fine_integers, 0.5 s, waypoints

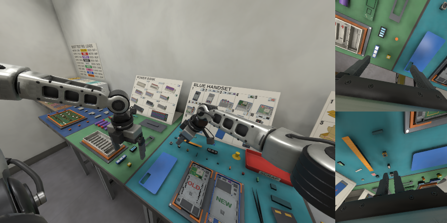R 508 204 46, -1 49 -87, -100 0 1, 15. L 318 334 84, 0 0 -100, 16 -99 0, 110. Base. Camera 119 46 420, 77 45 -46, 50 -87 0
50849,20441,4595,-19318,19462,5139,1477,31813,33364,8395,31307,2557,-14,11000,0,0,0

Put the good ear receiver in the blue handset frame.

51063,20798,4285,-18834,19595,5072,1477,31818,33355,8401,31306,2556,-14,11000,5,-1,0
